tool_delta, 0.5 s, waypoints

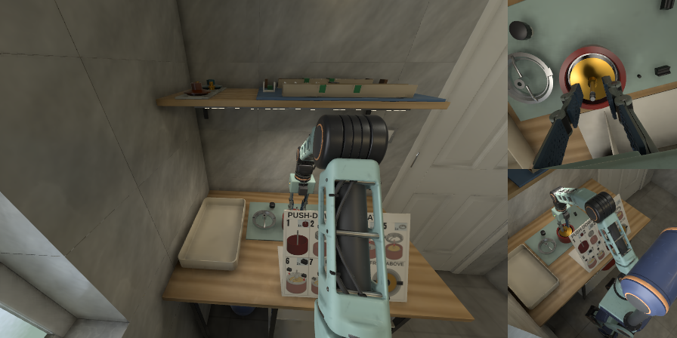R 196 565 566, 0 100 0, 100 0 -8, 35. Base. Camera 687, 0 52 85, 100 0 0

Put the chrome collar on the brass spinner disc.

R511440457500500497500 B500500500
